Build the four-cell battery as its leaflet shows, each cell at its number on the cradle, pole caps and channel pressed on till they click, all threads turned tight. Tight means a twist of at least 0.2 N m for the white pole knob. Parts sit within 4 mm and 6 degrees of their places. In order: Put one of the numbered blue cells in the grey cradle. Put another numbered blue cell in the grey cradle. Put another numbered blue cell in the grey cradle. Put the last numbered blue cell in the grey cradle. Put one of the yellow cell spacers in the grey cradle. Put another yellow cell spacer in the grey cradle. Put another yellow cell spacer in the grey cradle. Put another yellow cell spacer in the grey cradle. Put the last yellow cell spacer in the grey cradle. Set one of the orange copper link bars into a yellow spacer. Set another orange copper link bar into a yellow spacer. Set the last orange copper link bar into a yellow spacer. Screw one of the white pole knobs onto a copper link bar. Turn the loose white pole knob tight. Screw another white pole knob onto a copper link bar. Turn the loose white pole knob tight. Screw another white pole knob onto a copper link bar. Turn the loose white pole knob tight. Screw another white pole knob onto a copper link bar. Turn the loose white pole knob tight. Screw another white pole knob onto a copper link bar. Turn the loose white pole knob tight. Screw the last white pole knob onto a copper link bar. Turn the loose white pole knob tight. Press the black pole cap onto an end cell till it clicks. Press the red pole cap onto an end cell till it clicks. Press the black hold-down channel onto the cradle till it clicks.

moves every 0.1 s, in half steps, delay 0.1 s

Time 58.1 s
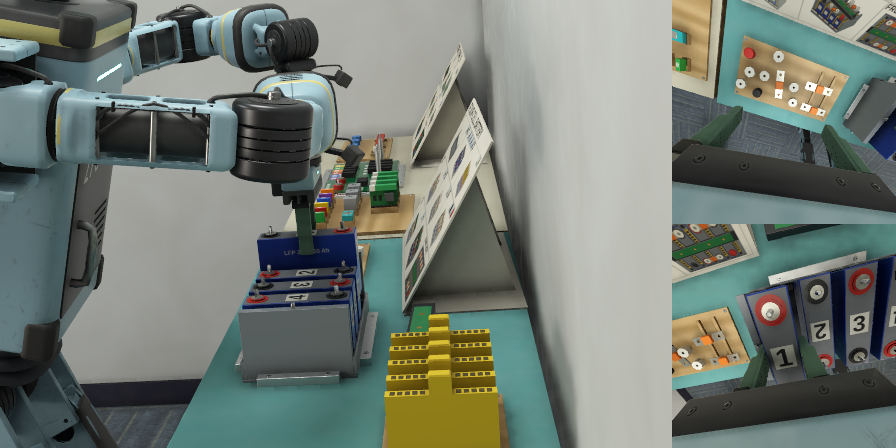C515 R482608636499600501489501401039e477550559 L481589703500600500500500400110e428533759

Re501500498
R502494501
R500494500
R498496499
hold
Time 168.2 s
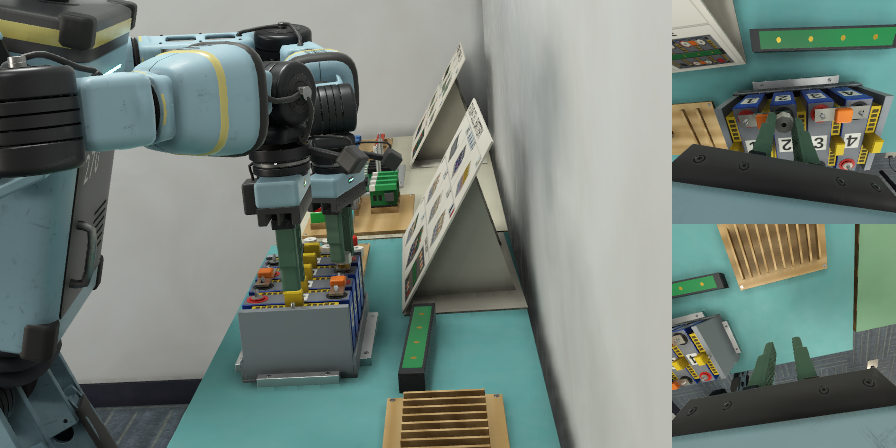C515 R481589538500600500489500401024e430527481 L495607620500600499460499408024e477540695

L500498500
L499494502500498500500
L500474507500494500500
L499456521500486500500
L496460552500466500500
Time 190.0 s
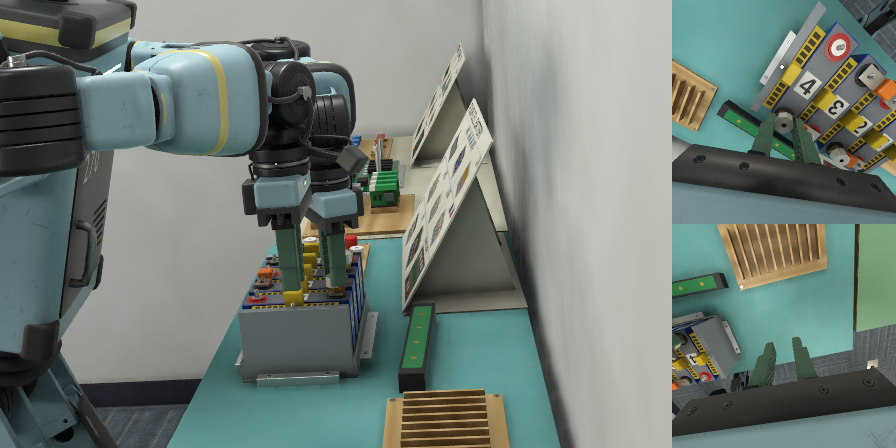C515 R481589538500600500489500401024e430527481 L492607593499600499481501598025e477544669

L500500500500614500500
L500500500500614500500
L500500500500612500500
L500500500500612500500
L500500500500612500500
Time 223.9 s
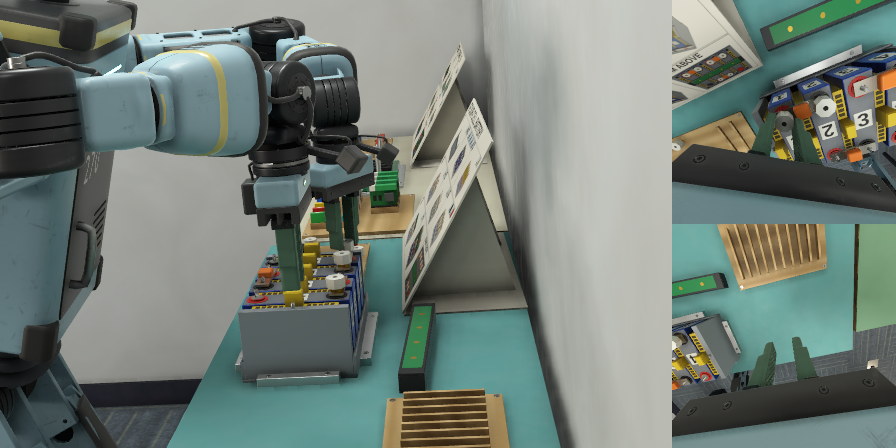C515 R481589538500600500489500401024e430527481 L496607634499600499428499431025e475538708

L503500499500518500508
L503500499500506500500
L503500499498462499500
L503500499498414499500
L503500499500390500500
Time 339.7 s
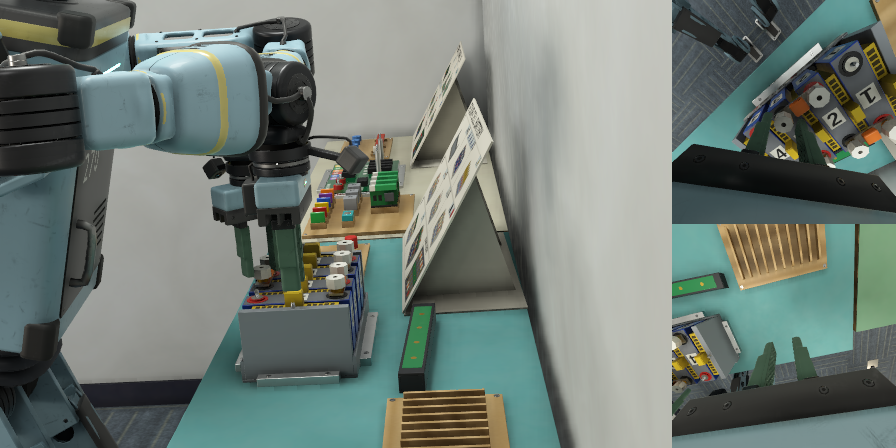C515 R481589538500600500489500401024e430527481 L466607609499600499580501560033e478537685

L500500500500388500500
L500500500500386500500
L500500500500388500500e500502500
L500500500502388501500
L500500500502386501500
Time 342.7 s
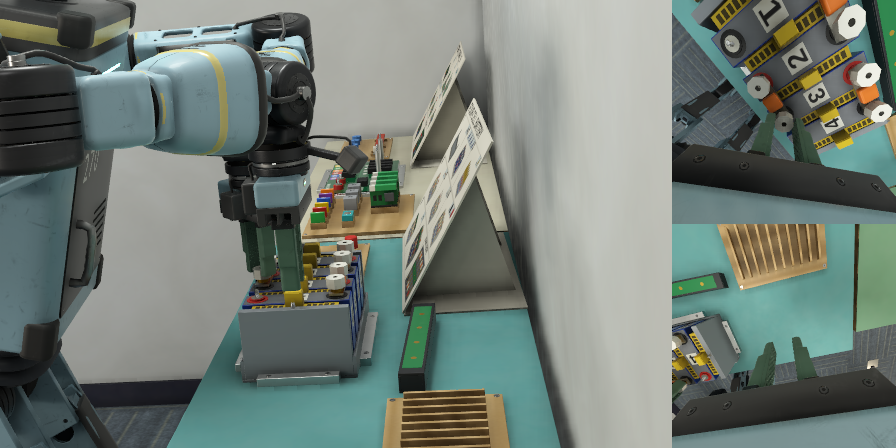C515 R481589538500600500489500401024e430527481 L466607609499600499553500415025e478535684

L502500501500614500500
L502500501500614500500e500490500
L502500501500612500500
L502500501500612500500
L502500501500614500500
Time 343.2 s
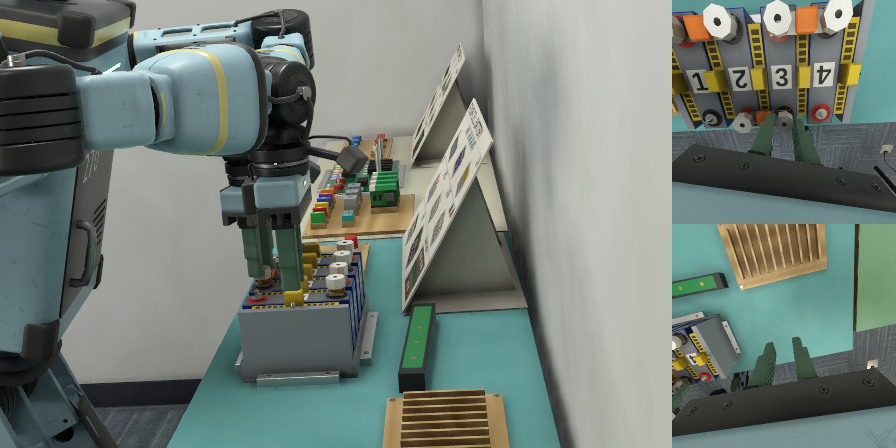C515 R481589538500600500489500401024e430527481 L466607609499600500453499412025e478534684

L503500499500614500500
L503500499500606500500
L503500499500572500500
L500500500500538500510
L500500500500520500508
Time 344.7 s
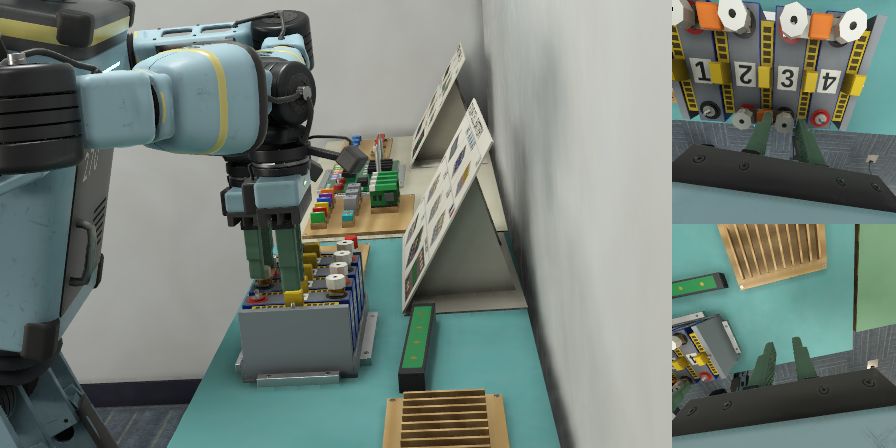C515 R481589538500600500489500401024e430527481 L466607609499600500486500401033e478534684

L500500500500388500500e502500501
L500500500500386500500
L500500500500386500500
L500498500500388500500
L500500500500388500500
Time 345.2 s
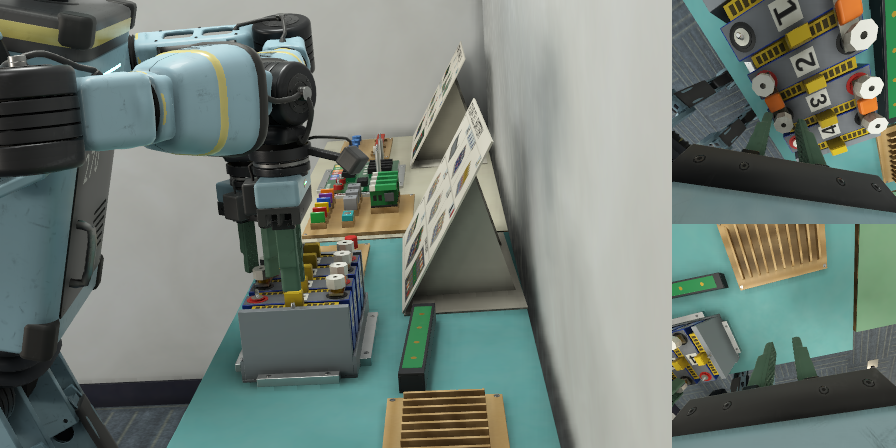C515 R481589538500600500489500401024e430527481 L466607609499600499578500438033e478536684

L500500500500388500500
L500500500501386498500e500500500
L500500500501386498500
L500500500500388500500
L500500500500386500500
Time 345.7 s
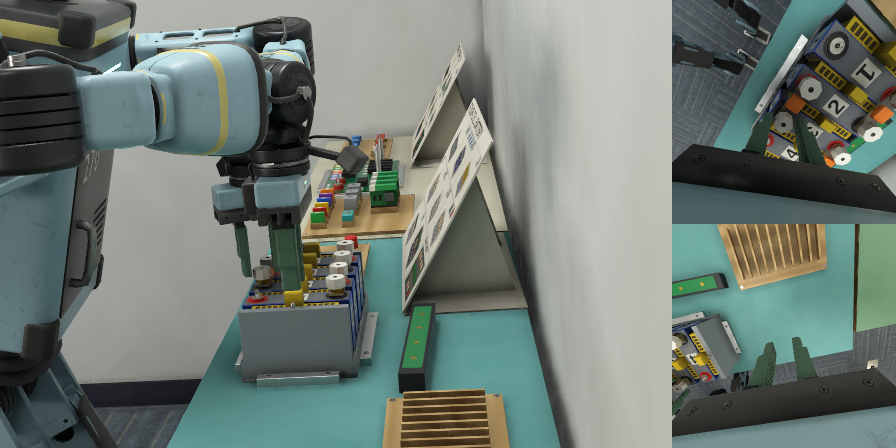C515 R481589538500600500489500401024e430527481 L466607609500600500593500537033e478537685

L500500500500388500500e500502500
L500500500500388500500
L500500500500388500500
L500502500500388500500
L500500500500388500500
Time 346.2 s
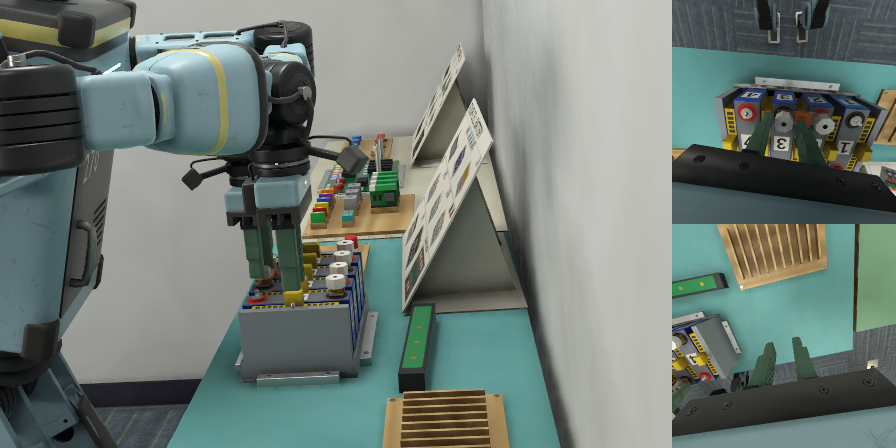C515 R481589538500600500489500401024e430527481 L466607609499600499515501599033e478539685

L500500500500386500500e500504500
L500500500500394500487
L500500500500426500500
L500500500500464500500
L500500500500488500500
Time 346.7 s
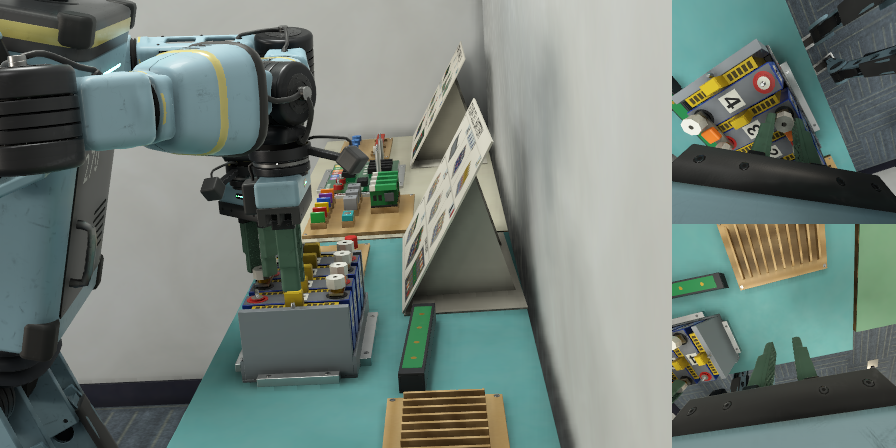C515 R481589538500600500489500401024e430527481 L466607609500600499430500571025e478541685

hold
L500500500500500500495
hold
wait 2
L500500500500548500500
L500500500500594500500
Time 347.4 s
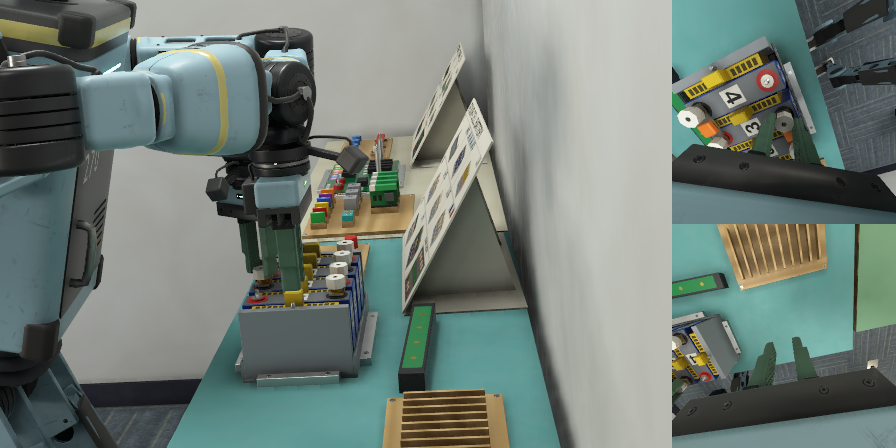C515 R481589538500600500489500401024e430527481 L466607609500600499429500570025e478541685

L500500500500610500500
L500500500500612500500
L500500500500614500500e499486497
L500500500500612500500
L500500500500614500500
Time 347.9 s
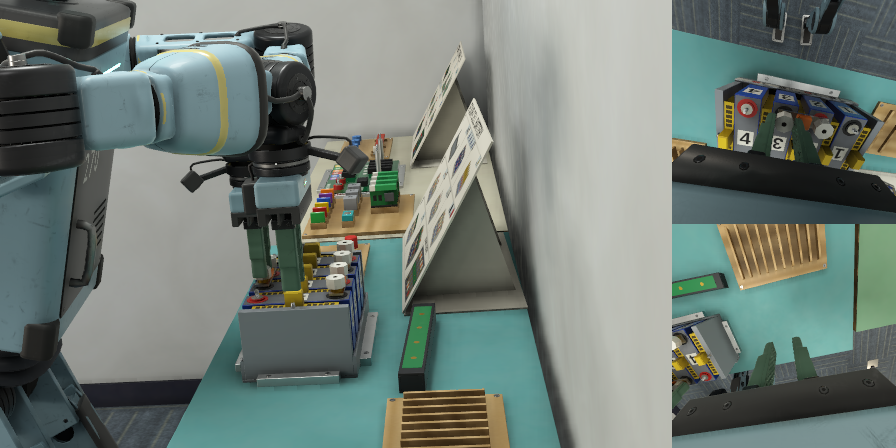C515 R481589538500600500489500401024e430527481 L466607609499600499523501597025e478539685

L499500502500614500500
L499500502500612500500
L499500502500612500500
L501500503500612500500
L501500503500614500500e501488498
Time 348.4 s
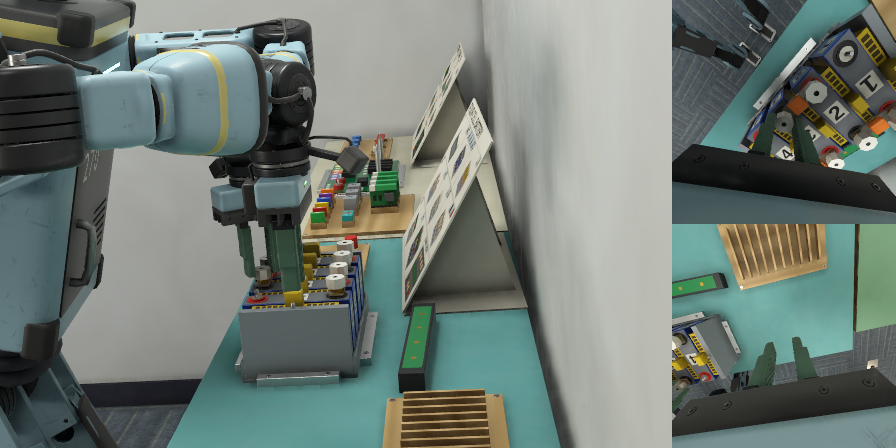C515 R481589537500600500489500401024e430527481 L466607609500600499596501529025e478537685

L501500503500614500500
L501500503500612500500
L501500503500612500500
L502500501500614500500
L502500501501614498500
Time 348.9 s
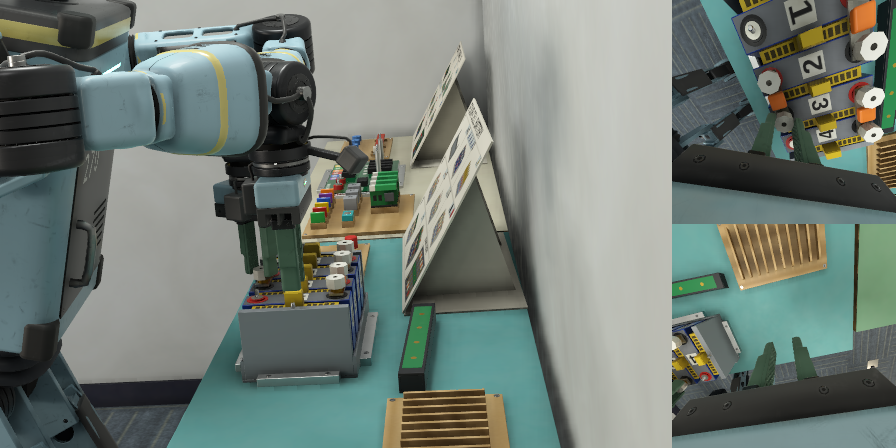C515 R481589538500600500489500401024e430527481 L466607609499600499573500431024e478536685

L502500501501612498500
L502500501500612500500
L502500501500612500500e499490497
L500500500500614500500
L500500500500614500500
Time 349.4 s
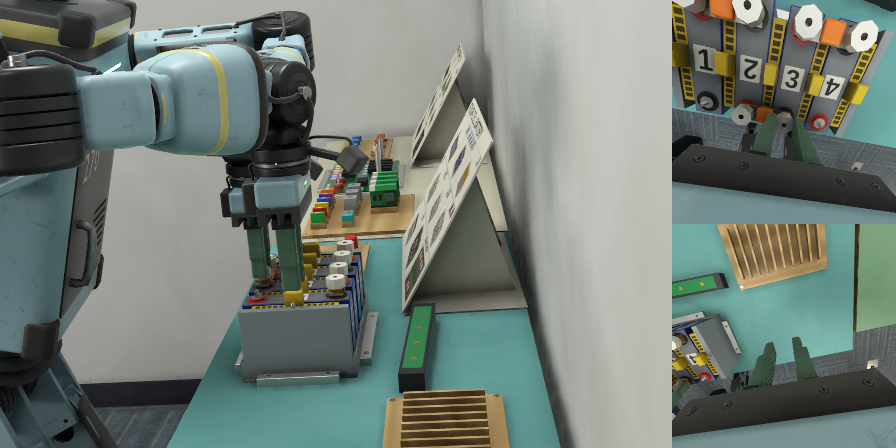C515 R481589538500600500489500401024e430527481 L466607609499600499477499403024e478534684

L500500500500612500500
L500500500500614500500
L500500500500614500500
L502500501500606500500
L502500501500572500500e500492500
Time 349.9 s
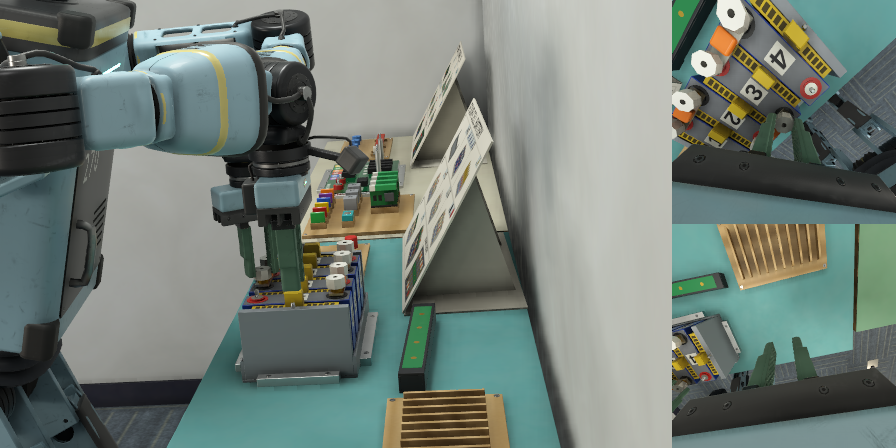C515 R481589538500600500489500401024e430527481 L466607609499600500404499471024e478534684

L502500501500536500510
L502500501500518500500
L499500502500506500500
L497500501500462500500
L500500500500416500500
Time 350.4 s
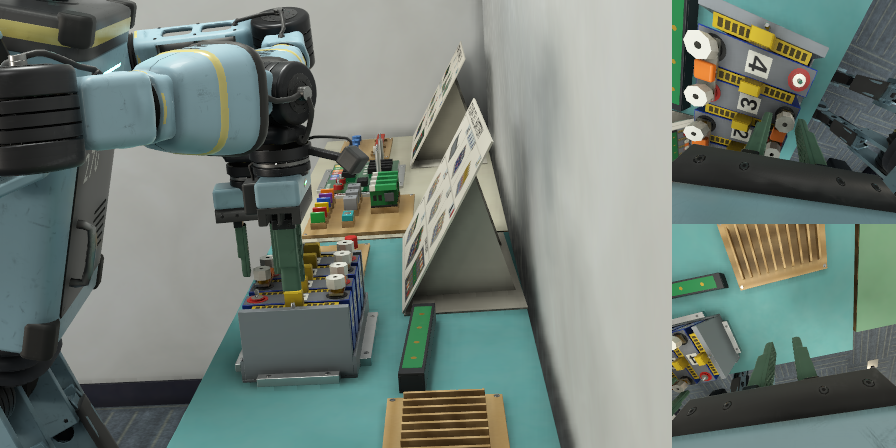C515 R481589538500600500489500401024e430527481 L466607609499600500400499495034e478533684

L500500500500392500500
L500500500500388500500
L500500500500388500500e500498500
L500500500500390500500
L501500498500390500500
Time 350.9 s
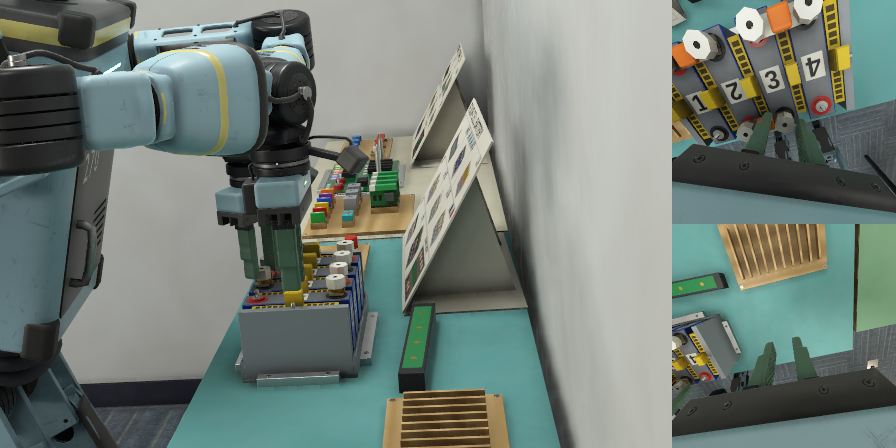C515 R481589538500600500489500401024e430527481 L466607609499600500450499414034e478534684

L500500500500388500500
L500500500500388500500
L500500500500388500500
L500500500500388500500e500500500
L500500500500390500500
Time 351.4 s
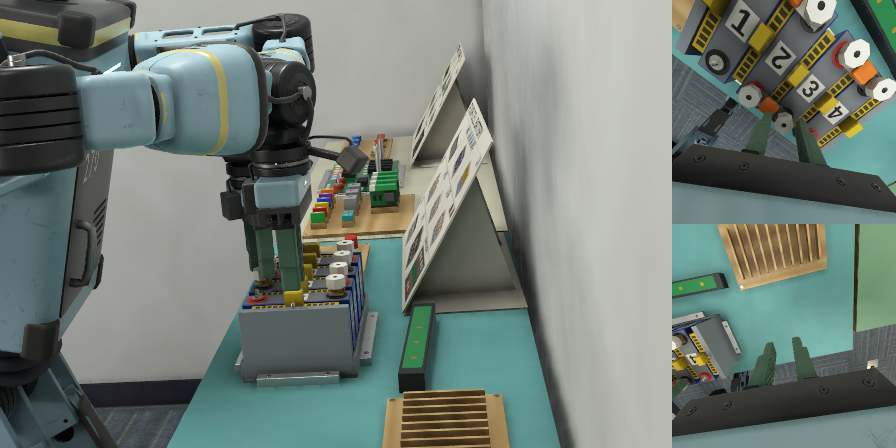C515 R481589538500600500489500401024e430527481 L466607609499600499548500412034e478535684

L500500500500388500500
L500500500500388500500
L500500500500390500500
L500500500500390500500e500502500
L500500500500388500500
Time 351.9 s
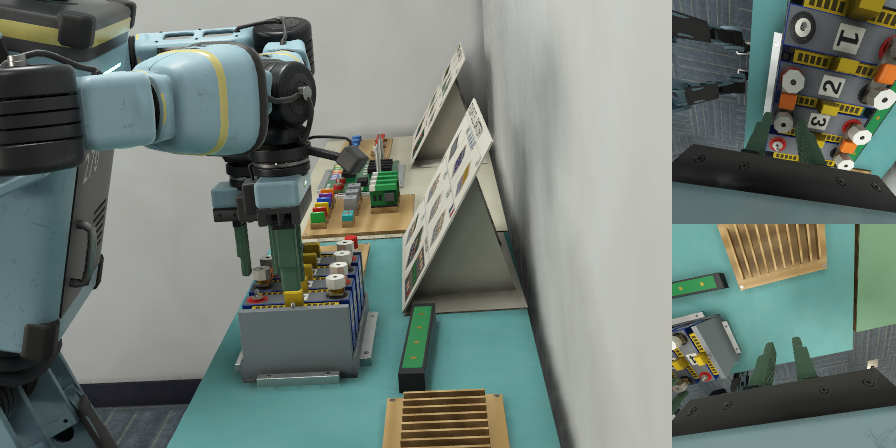C515 R481589538500600500489500401024e430527481 L466607609499600499600501496034e478537685

L500500500500388500500
L500500500500388500500
L500500500500388500500
L500500500500388500500e500502500
L500500500500390500500
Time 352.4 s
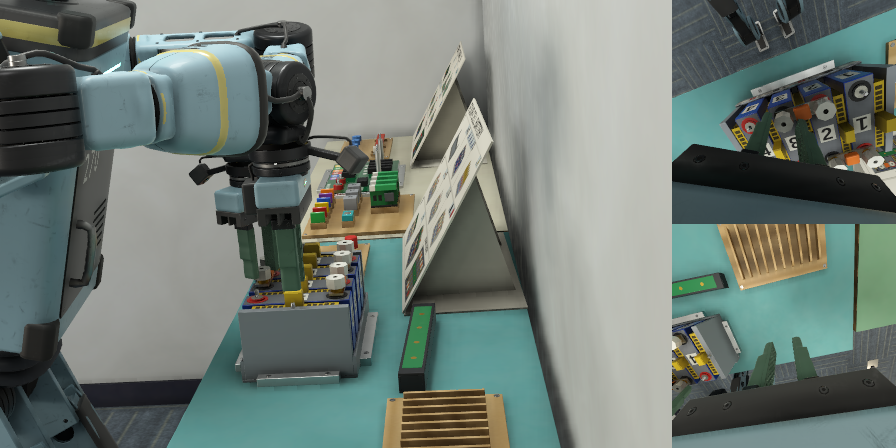C515 R481589538500600500489500401024e430527481 L466607609499600499554501584034e478538685

L500500500500390500500
L500502500500396500480
L500500500500428500500
L500500500502464501500
hold
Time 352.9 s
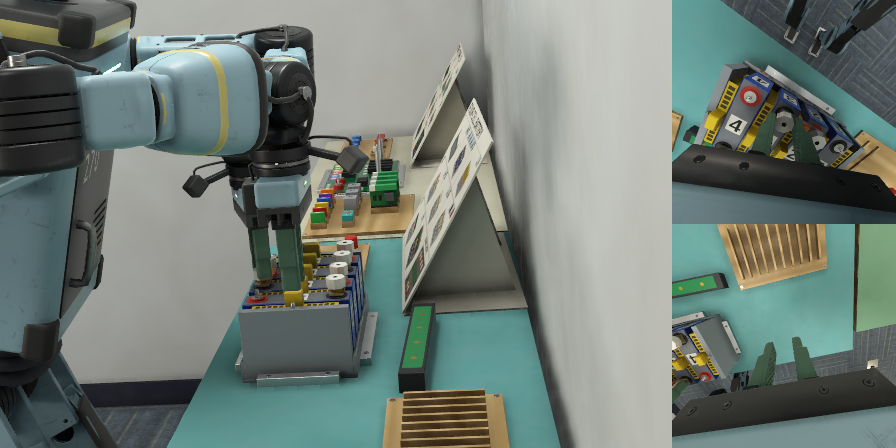C515 R481589538500600500489500401024e430527481 L466607609500600499474501597024e478540685

L500500500500498500500
hold
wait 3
L500500500500540500500
L500500500500582500500e501488498
L500500500500598500500
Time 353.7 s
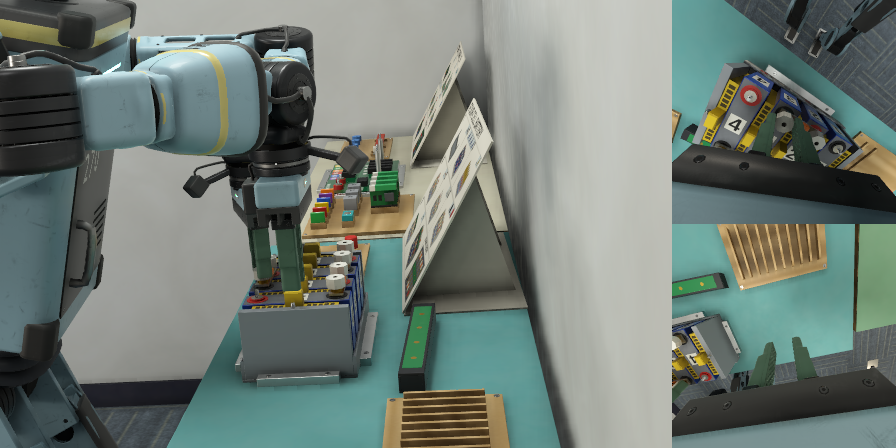C515 R481589538500600500489500401024e430527481 L466607609500600499482501598024e478540685

L500500500500598500500
L500500500500598500500
L499500502500598500500
L499500502500600500500
L499500502500598500500
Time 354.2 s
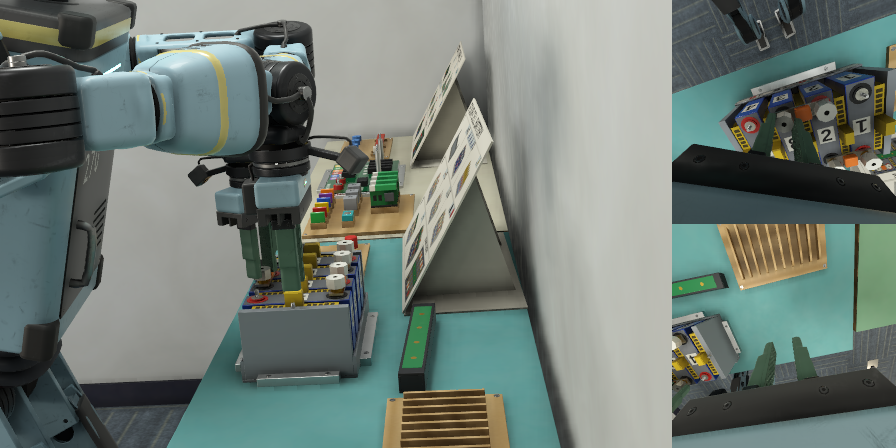C515 R481589538500600500489500401024e430527481 L466607609500600499567501574024e478538685

L499500502500598500500e499488497
L501500503500600500500
L501500503500600500500
L501500503500598500500
L501500503500598500500
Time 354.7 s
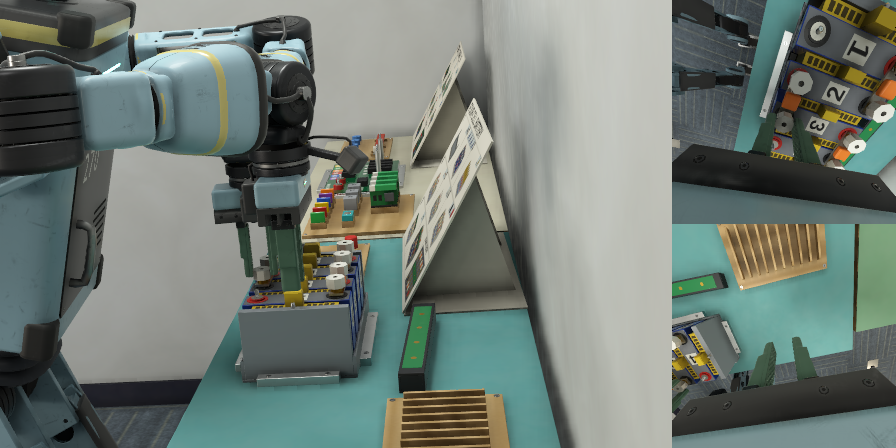C515 R481589537500600500489500401024e430527481 L466607609500600499600500492024e478536685

L502500501500598500500
L502500501500600500500
L502500501501596498500
L502500501501578498500
L502500501500560500500
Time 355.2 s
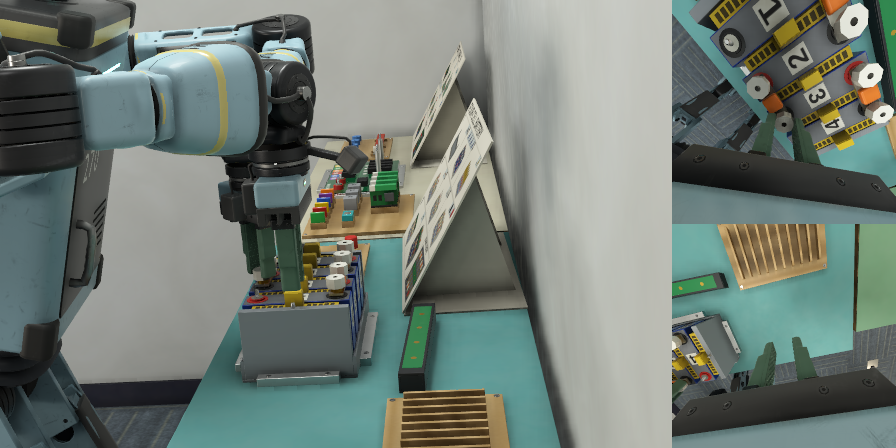C515 R481589538500600500489500401024e430527481 L465607609499600499555500416024e478536684

L502500501500552500500e500490500
L502500501500552500500
L502500501500550500500
L502500501500550500500
L502500501500550500500
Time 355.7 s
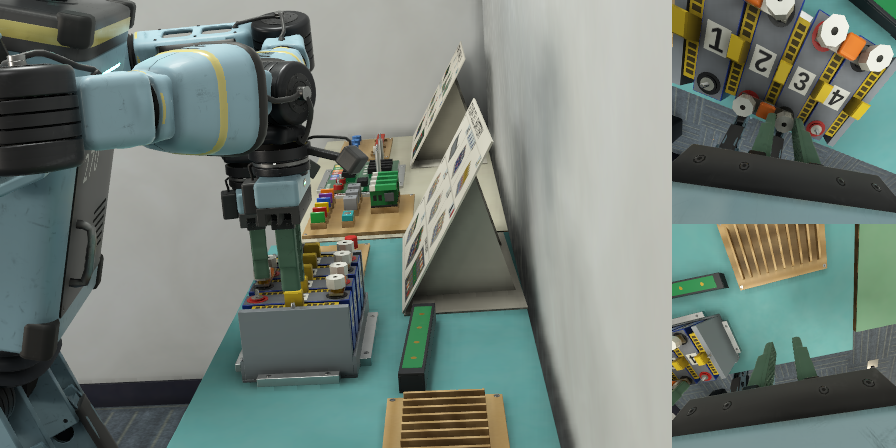C515 R481589537500600500489500401024e430527481 L465607609499600499506499400024e478534684

L502500501501552498500
L502500501501550498500
L502500501500550500500
L500500500500550500500
L500498500500552500500
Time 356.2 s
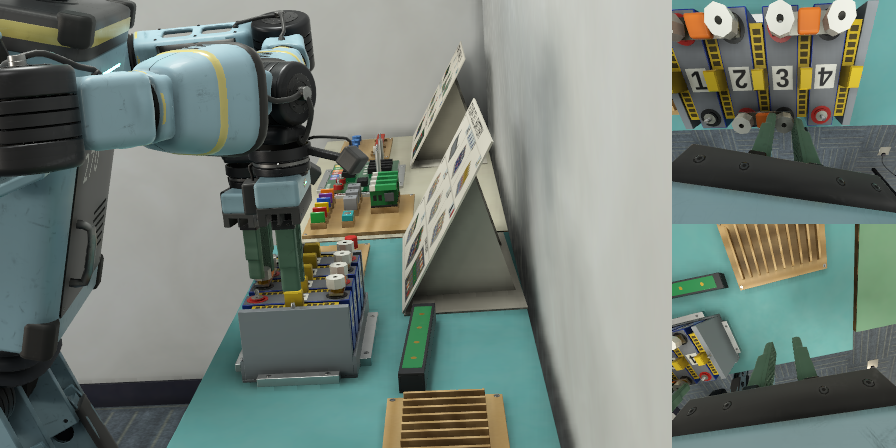C515 R481589537500600500489500401024e430527481 L466607609499600499460499408023e478534684

L500498500500552500500
L502498501500548500500
L502498501500538500500
L500498500500526500500
L500498500500520500500
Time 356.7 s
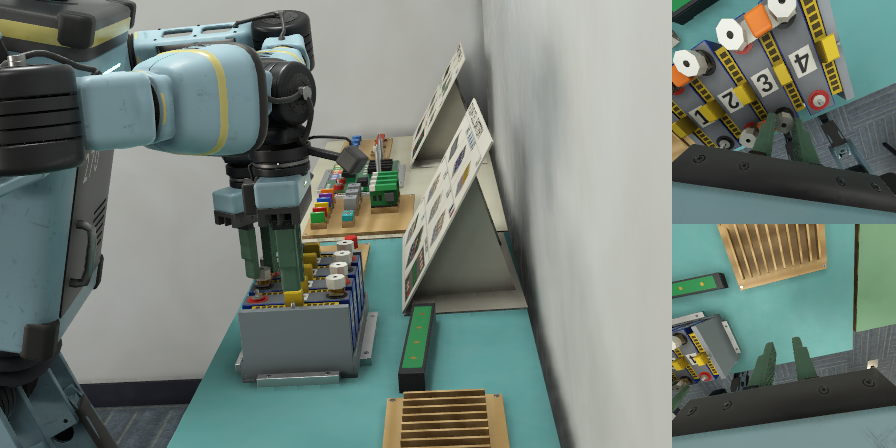C515 R481589537500600500489500401024e430527481 L466607609499600499426499432023e478534684

L500500500500492500500
L500500500500486500500
hold
hold
hold
L500498500500498500513
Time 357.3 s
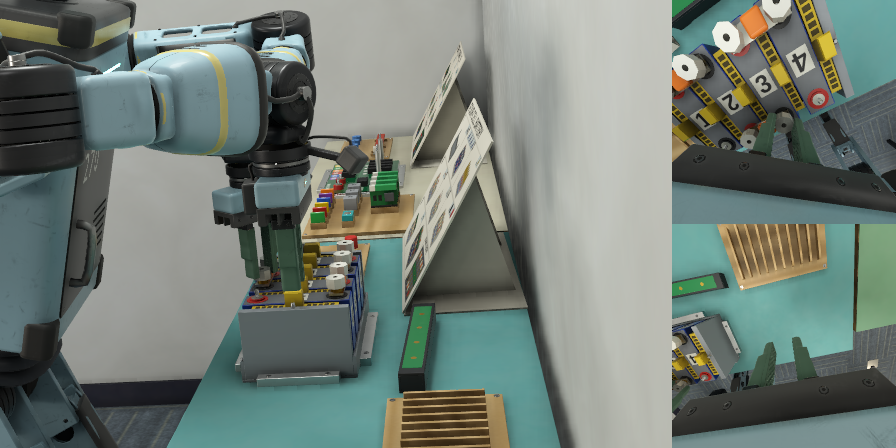C515 R481589538500600500489500401024e430527481 L466607609499600499425499433023e478534684

hold
L500496500
L501494503
L502476508500496500500
L501458522500494500500
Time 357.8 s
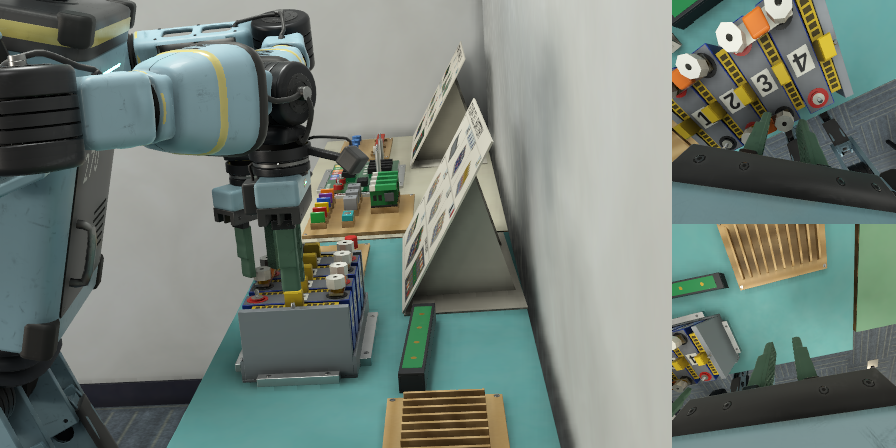C515 R481589538500600500489500401024e430527481 L466606610499600499426499433036e478534684

L505464557500486500500
L508480590500478500500
L508496608500472500500
L509504611500470500503e471494611
L510510610500472500500e463496609
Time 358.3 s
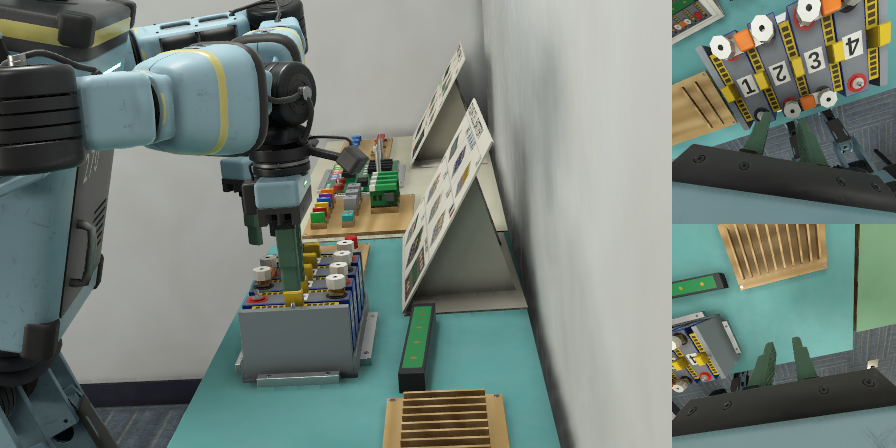C515 R481589538500600500489500401024e430527481 L468600630500600499439499420036e475529703

L509514607502472501500
L509522607502472501500
L509526607500472500500
L508528606500474500500
L508530606502474501500e429512585
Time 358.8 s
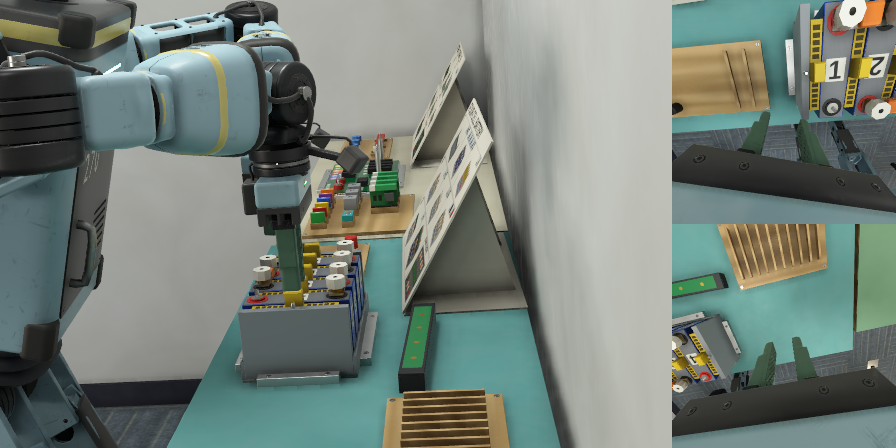C515 R481589538500600500489500401024e430527481 L470605659500600499462499407039e462531731

L509532604502472501500e424510578
L510530605500472500500e419514570
L509530604500474500500e418514565
L509532607500474500500e420510554
L510528605501472498500e421510545
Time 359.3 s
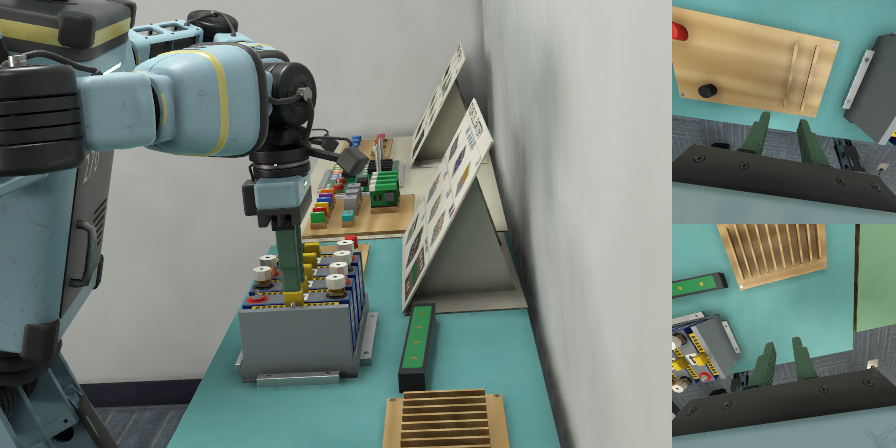C515 R481590538500600500489500401024e430527481 L473614687500600499486499401039e441535752

L509530604503472499500
L509532604502474501500
L509530600500474500500
L508526582500478500500
L504524559500486500500
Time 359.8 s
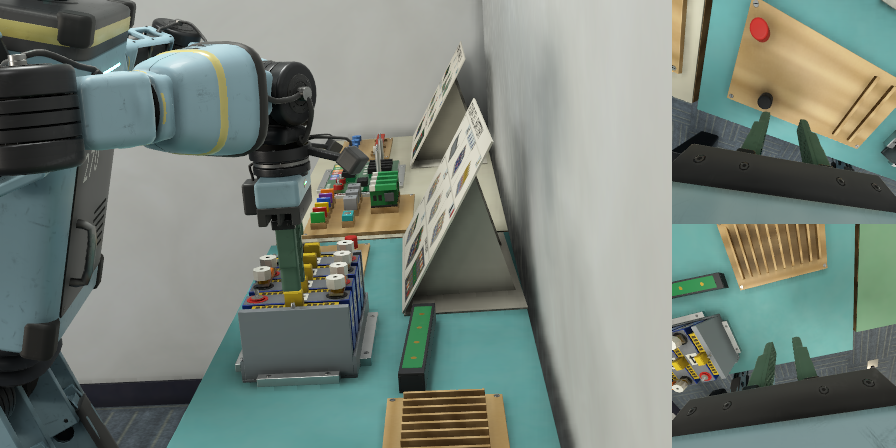C515 R481589538500600500489500401024e430527481 L475622715500600499512499401039e421538762

L503522533500492500500
L502518513
L501512503
L500508500
hold
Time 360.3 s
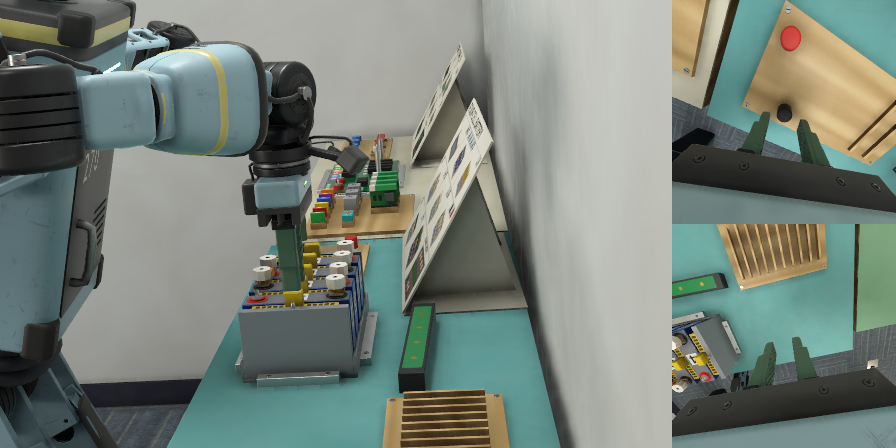C515 R481589538500600500489500401024e430527481 L476626721500600499517499401039e418539763

L500502500
L501502498
hold
hold
hold
L502516501
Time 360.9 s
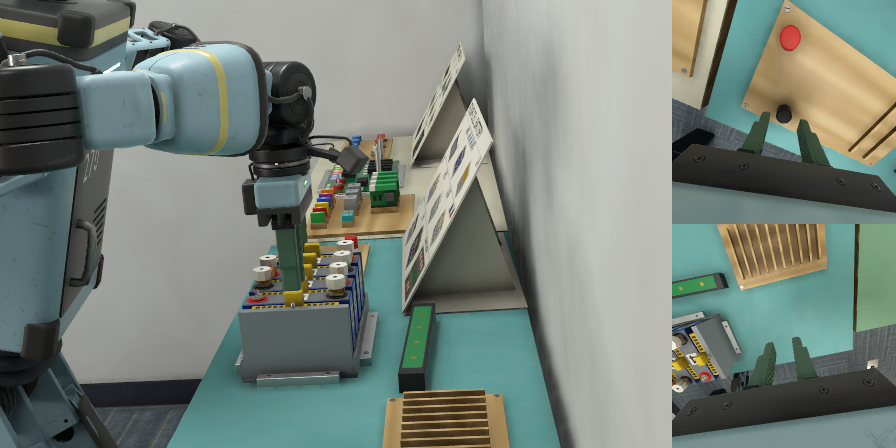C515 R481589538500600500489500401024e430527481 L476627721500600499517499401039e419540763

L502532501
L500532500
L501520498501502498500
L501512498
L500506500
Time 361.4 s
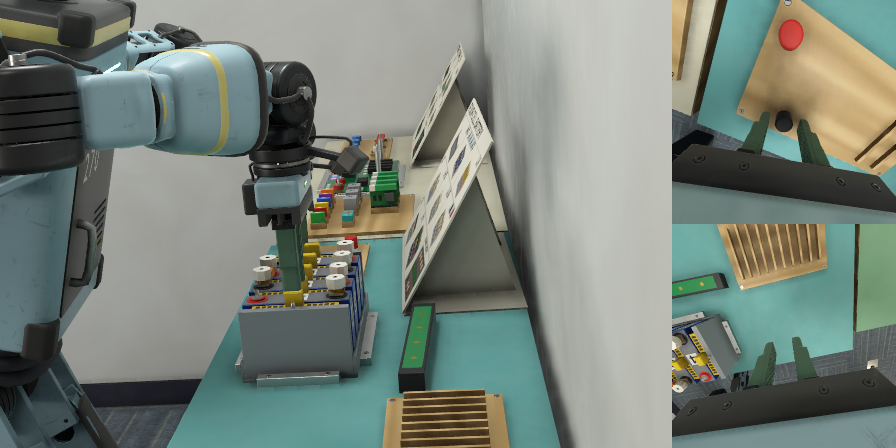C515 R481589538500600500489500401024e430527481 L476633721500600499516499401039e421541762

hold
L500502500
L500502500500500500475
hold
hold
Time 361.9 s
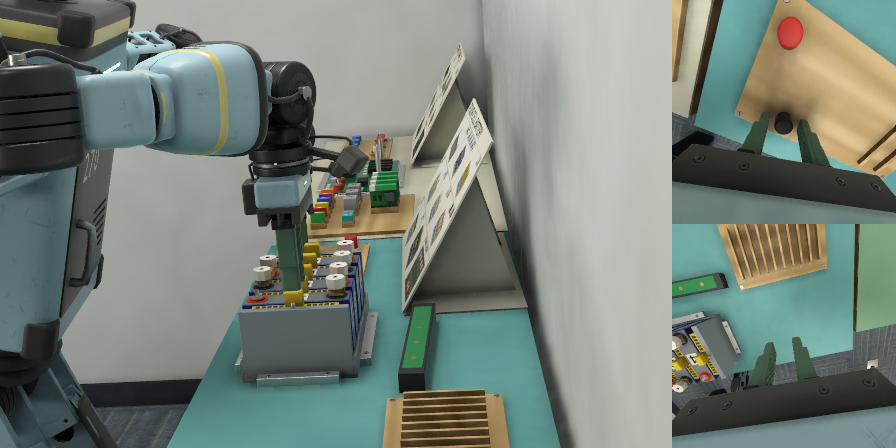C515 R481589538500600500489500401024e430527481 L476634721501600499516499401037e421541762

hold
hold
hold
L500488496
L500466488
L496452465e506484499
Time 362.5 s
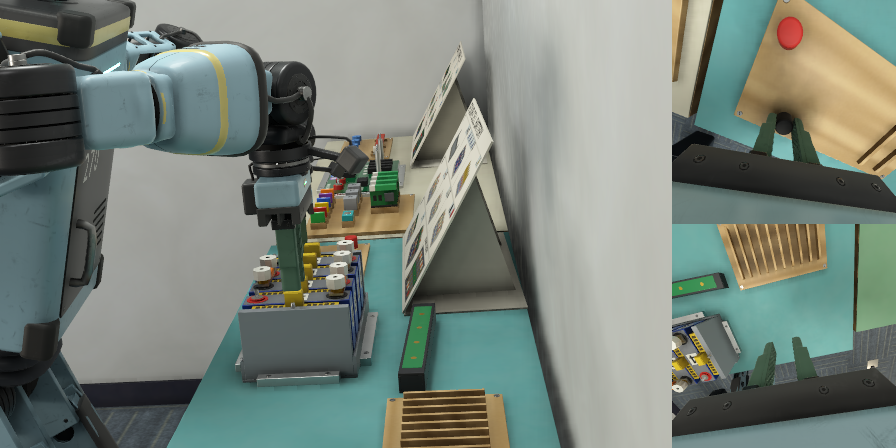C515 R481589538500600500489500401024e430527481 L476633720501600499516499401022e421541762

L494452430
L491458408
L491460400
L492462399
L490462398499500502500e574486461
